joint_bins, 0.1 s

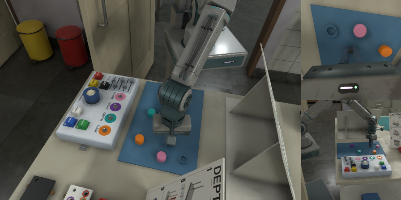R joints 11 48 -26 86 25 52 -33, 579 -265 16, 0 0 -100, -19 -98 0, 13. Torso joints 476. Camera 959 -401 645, -67 12 -73, 17 99 1

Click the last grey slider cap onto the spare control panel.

128 126 128 129 127 129 128 0 128
